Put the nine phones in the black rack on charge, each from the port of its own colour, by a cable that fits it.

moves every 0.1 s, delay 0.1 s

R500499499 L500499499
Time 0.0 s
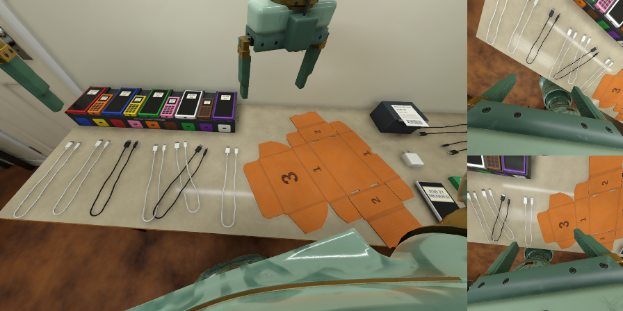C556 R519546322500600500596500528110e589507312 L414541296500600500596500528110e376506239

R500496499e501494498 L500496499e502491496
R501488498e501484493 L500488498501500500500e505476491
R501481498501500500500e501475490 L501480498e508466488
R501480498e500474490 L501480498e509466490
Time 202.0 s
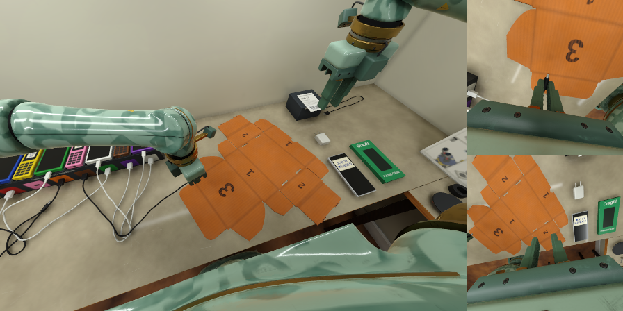C556 R556561329500600500596500528025e619521294 L468607302500600501563500422008e401534279

L441489501499463500500
L439496501499463500500
L438498501500463501500
L438500501500464501500
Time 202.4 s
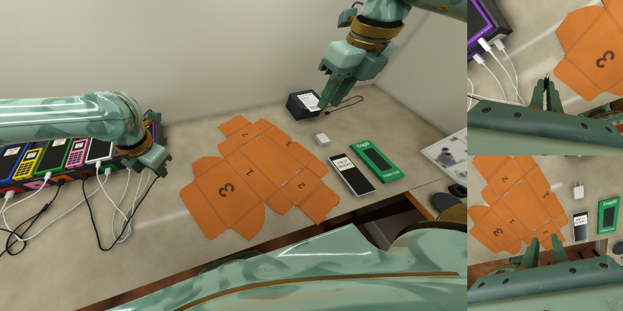C556 R556561329500600500596500528025e619521294 L444601302501600500593499464008e385528265

L438500502500465501500
L444504505500468500500
L452509509501473500500
L467516514501483501500
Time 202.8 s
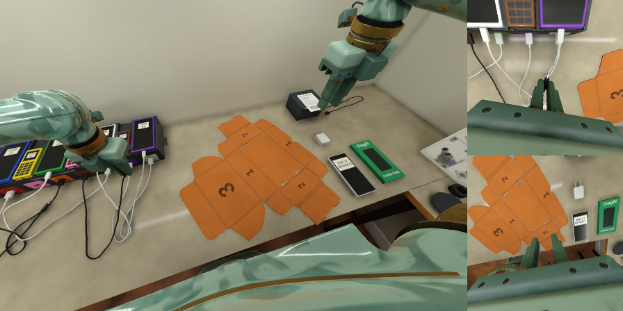C556 R556561329500600500596500528025e619521294 L419602303501600500599499513008e374527250

L480520517502492501500
L490519516502497501500
L495513513
L498506510
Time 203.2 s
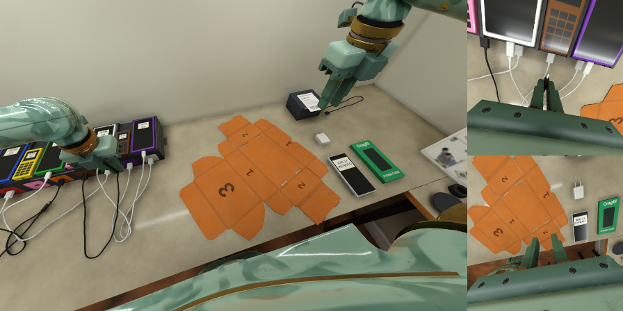C556 R556561329500600500596500528025e619521294 L408609309500600501595500530008e374532249

L499501507
L499499506
L499499505
L499500503
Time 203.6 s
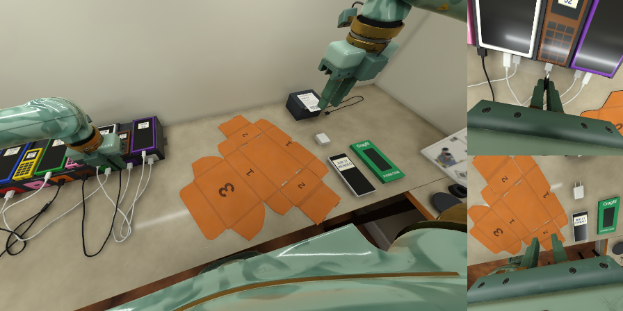C556 R556561329500600500596500528025e619521294 L408611312500600502595500530008e375533252

L499500502
hold
hold
hold
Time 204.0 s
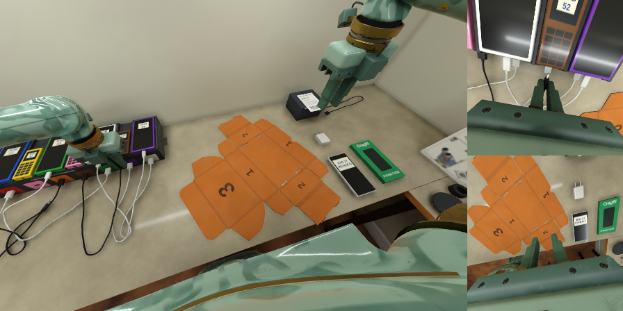C556 R556561329500600500596500528025e619521294 L407611313500600502595500530008e375533252

L500499500
L499499502
L498499504
L498499504
L498499505
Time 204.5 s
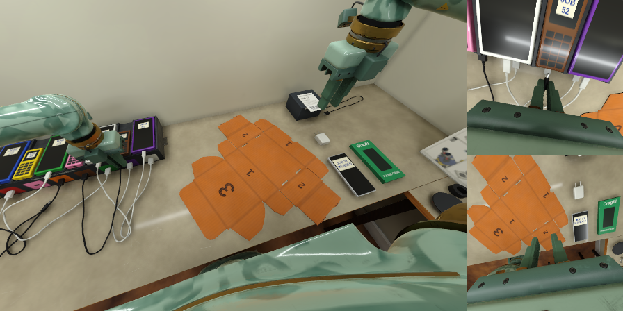C556 R556561329500600500596500528025e619521294 L407611315500600502595500530008e376533253

L498499506
L498499506
L498499506
L499499506
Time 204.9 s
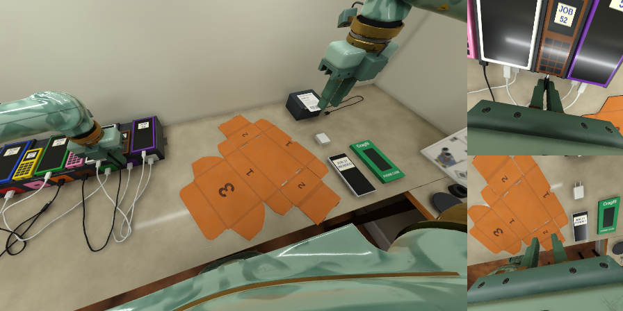C556 R556561329500600500596500528025e619521294 L406611317500600502595500530008e376533254

L498499506
hold
hold
L498499506
L498499507
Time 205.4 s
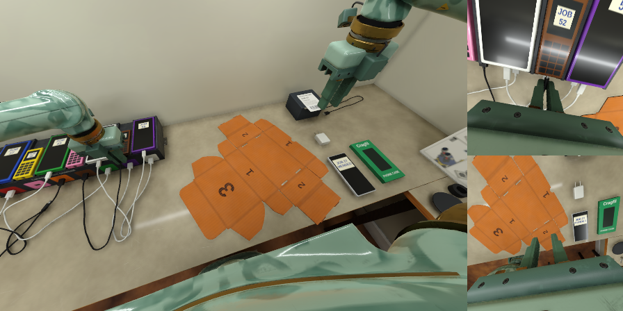C556 R556561329500600500596500528025e619521295 L406611318500600501595500530008e377534256

L497499509
L497499510502500501500
hold
hold
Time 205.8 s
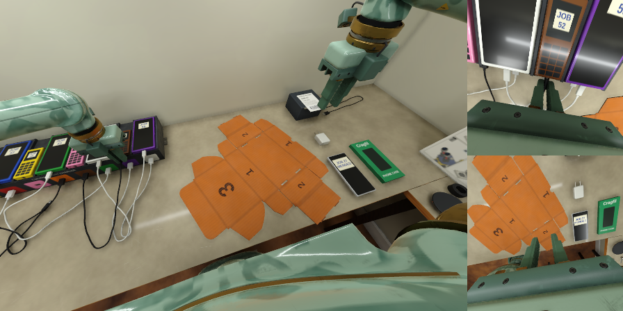C556 R556561329500600500596500528025e618521295 L405611319500600500596500530008e378534257

hold
L498499507
L497499508
L497499510
hold
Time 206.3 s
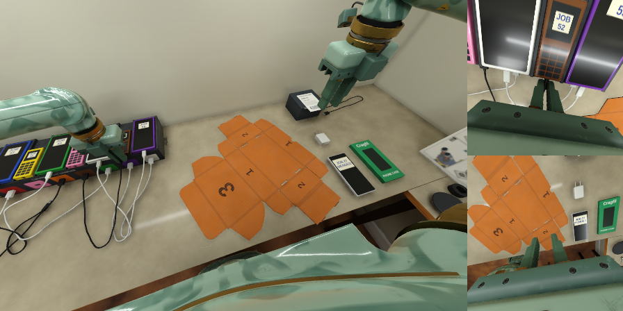C556 R556561329500600500596500528025e618521295 L405611320500600500596500529008e378534258

L496499511
hold
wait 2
L497499508
L498499505
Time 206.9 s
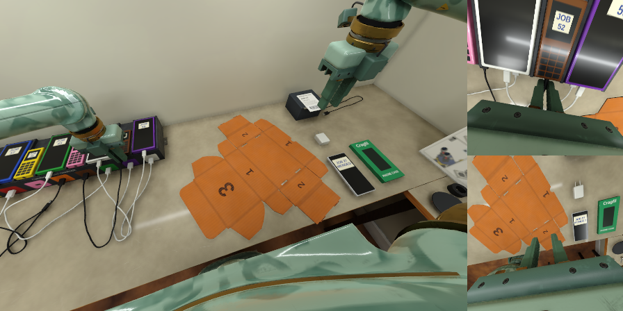C556 R556561329500600500596500528025e618521295 L405611320500600499596500529008e378534258

L499499502
L500499499
L501499499
hold
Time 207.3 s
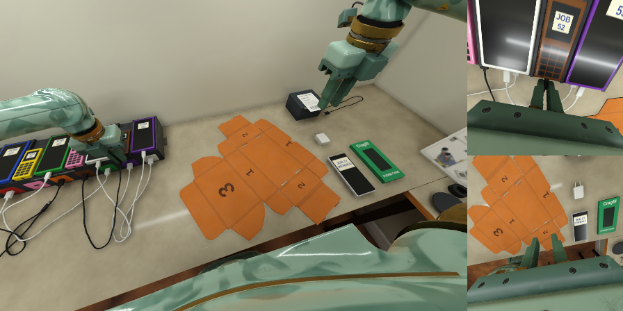C556 R556561329500600500596500528025e619521294 L405611319500600501595500530008e377534256

hold
hold
hold
hold
L500499499
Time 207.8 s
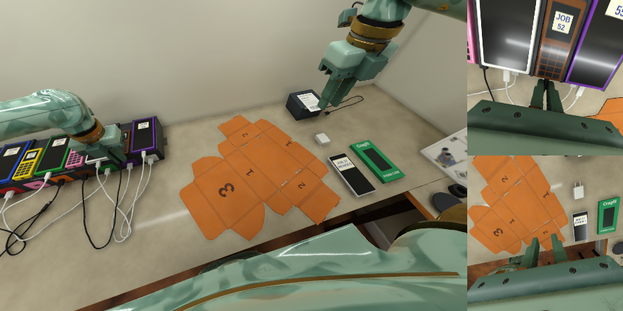C556 R556561329500600500596500528025e619521294 L406611319499600502595500530008e377534256

hold
L499499499
hold
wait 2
L500499499500500500510
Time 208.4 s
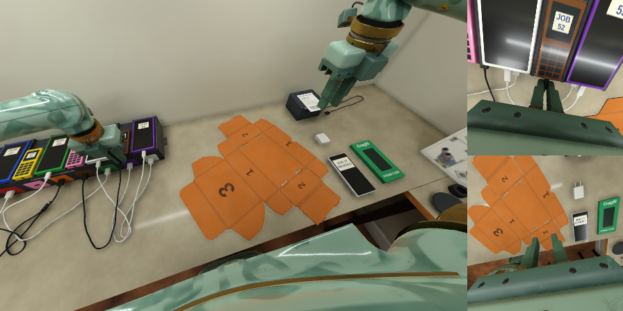C556 R556561329500600500596500528025e619521294 L405611318499600502595500530008e377534255

hold
hold
hold
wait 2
R502503504500494500500 L501495499
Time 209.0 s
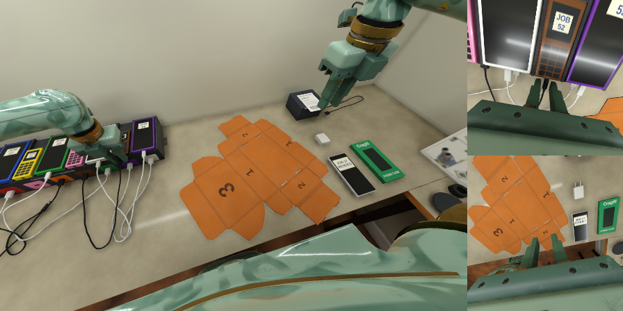C556 R556561329500600500596500528025e619521294 L405611318499600502595500530018e377534255

R505507510500487500500 L501489498
R509513519500477500500 L502479495
R512517527500468500500 L502471490499500500500
R514521532500461500500 L501462481
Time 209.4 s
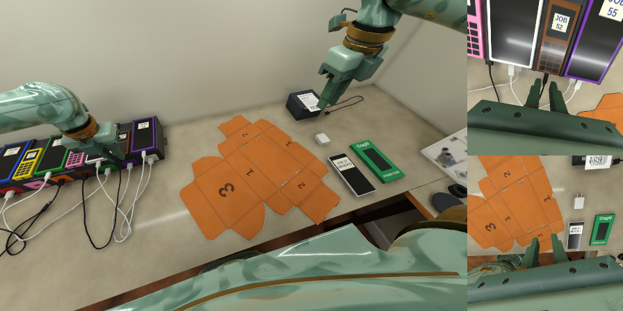C556 R559565335500600500586500551025e619523295 L406605317500600502595500530018e376531254

R514523534501458500500 L499457473498500499500
R515524534501457500500 L496455465
R515524535501457500500 L493454460
R515524536501457500500 L491454458499501500500
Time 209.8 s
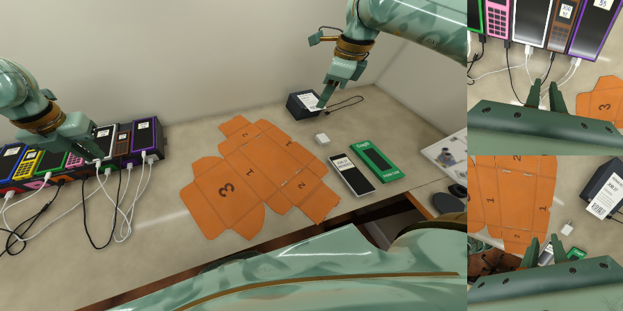C556 R565575349500600499543501590025e617530298 L405587305500600501596499529018e372523244

R515523535501457500500 L490455458
R515522534501459500500 L490456460
R514520531501462500500 L491459462
R510515523502472500500 L494469471
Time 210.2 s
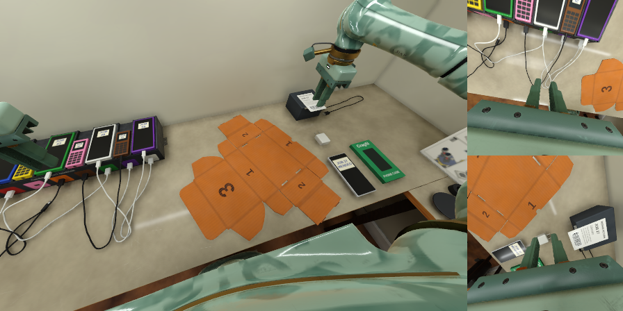C556 R571585363500600499484501599025e612536303 L401569289500600501596499528018e368518227

R506510516502481500500 L496479481
R503505508501490500500 L498489490
hold
R500499500
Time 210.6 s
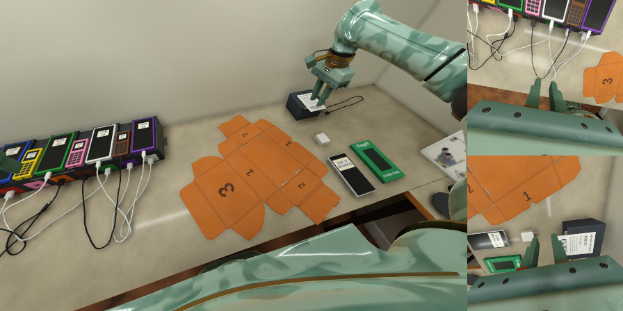C556 R574589369500600499461501592025e609540306 L400561282500600501596500528018e367517219

hold
hold
hold
L500500500
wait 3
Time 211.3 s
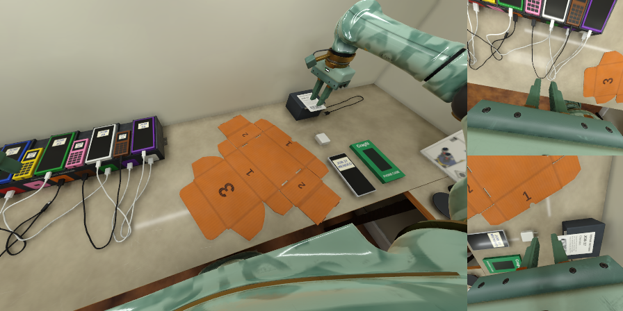C556 R573589369500600500461500592025e609540306 L400561282500600500596500528018e367517219

B500497500
B500488501
B501475502
B502463502
B502453503
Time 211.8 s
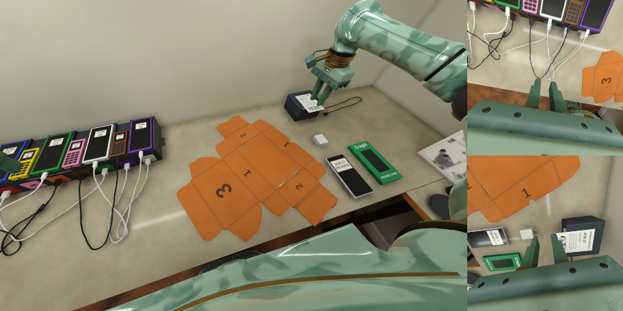C556 R574588369500600500461500592025e610540306 L400561282501600500596499528018e368517219

B502447504
B502444504
L501499500 B502446503
B502451503
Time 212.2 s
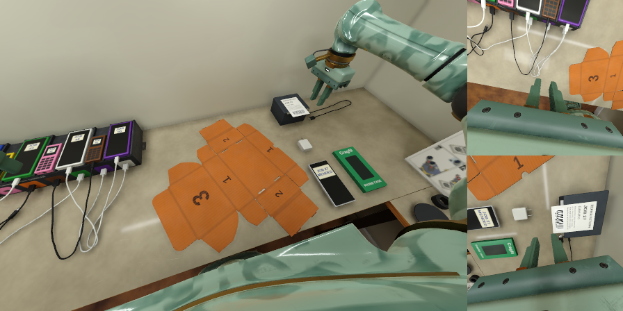C556 R574589369500600500461500592025e609540306 L400561282500600500596500528018e367517219

B502459503
B501471502
B500484501
hold
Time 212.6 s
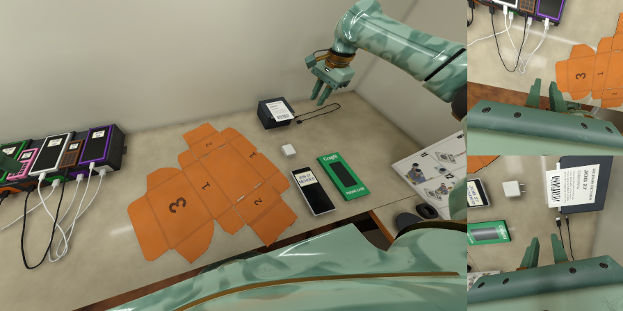C556 R573589369500600500461500592025e609540306 L400561282500600500596500528018e366517219

hold
hold
hold
hold
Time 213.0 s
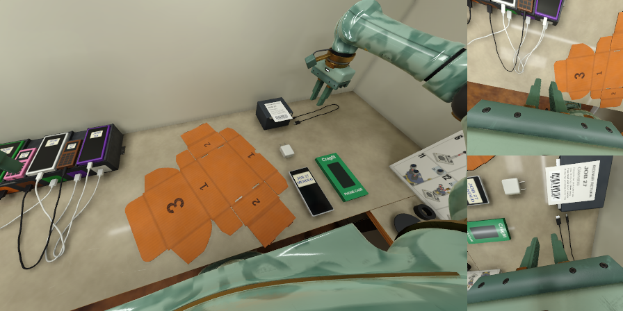C556 R574589369500600500461500592025e610540306 L400561282500600500596500528018e367517219

hold
hold
R500504502
R499510505
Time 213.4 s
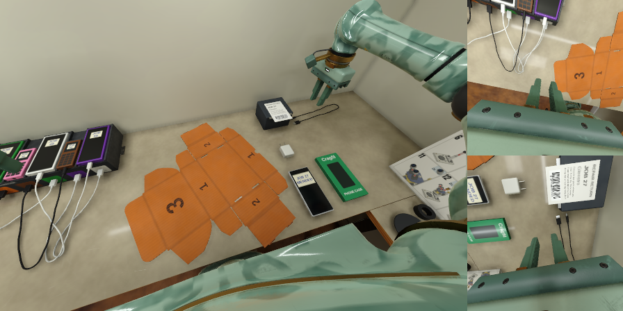C556 R574589369500600500461500592025e609540306 L400561282500600500596500528018e367517219

R497519509
R496526512
R496531514
R496533515
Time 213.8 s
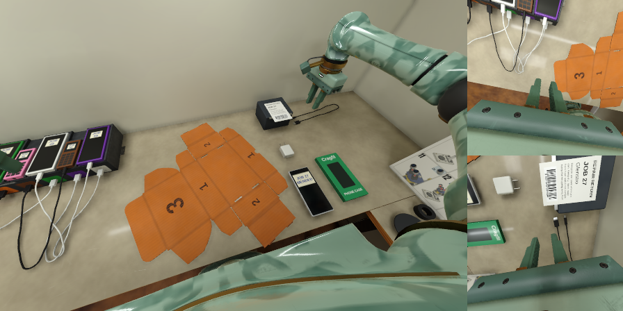C556 R573596372500600499461501592025e606543308 L400561282500600500596500528018e367517219

R496532515501501500500
R497529514
R498522511
R499514507
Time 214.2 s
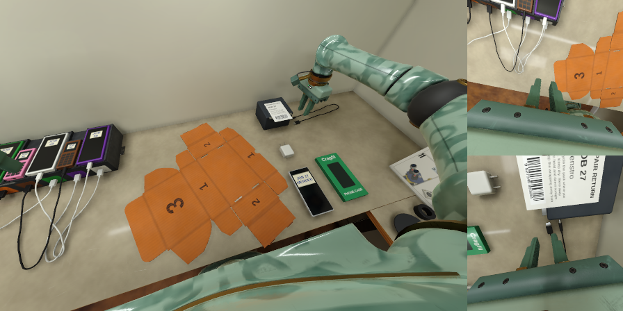C556 R571610378500600499462501592025e599549312 L400561282500600500596500528018e367517219

R499506503
hold
hold
hold
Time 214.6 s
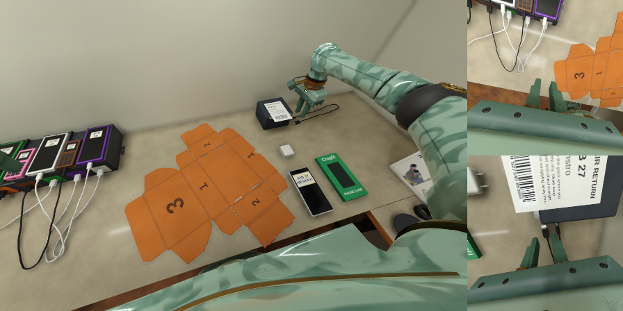C556 R570613380500600500462500592025e597551313 L400561282500600500596500528018e367517219

R501504501
R503510501500499500500
R504516502
R506520502500499500500
R505520502
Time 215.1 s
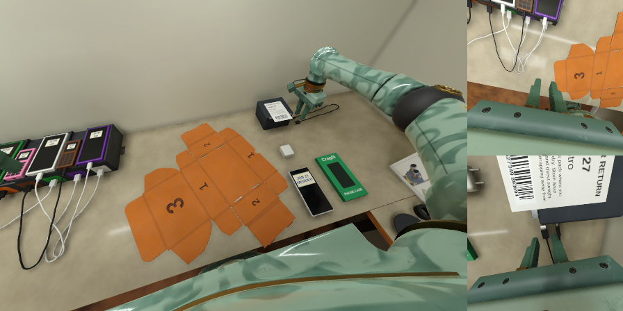C556 R571617381500600500461500592025e596553313 L400561282500600500596500528018e367517219

R503517501501499500500
R501512500
R500507500
R500503499
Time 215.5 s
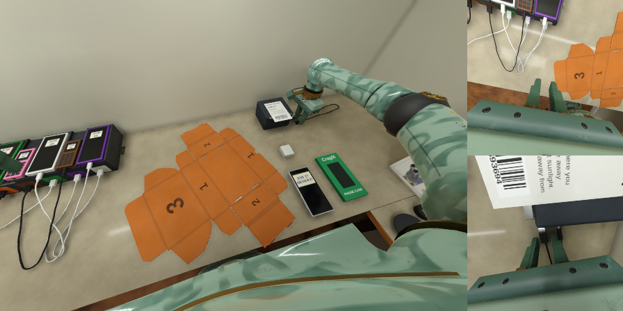C556 R573625381500600500460500592025e594556313 L400561282500600500596500528018e367517219

hold
hold
R501500500
hold
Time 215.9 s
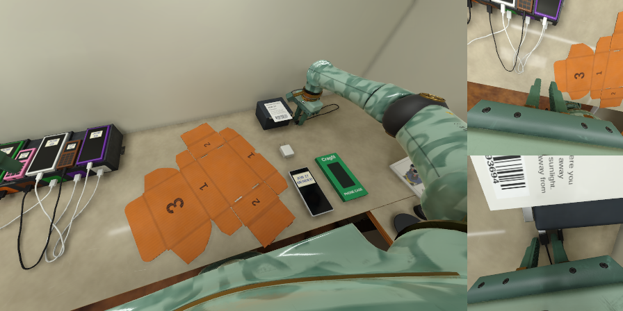C556 R573626381500600500460500592025e594557313 L400561282500600500596500528018e367517219

hold
R500500500500500500489
R500501500
R500505499
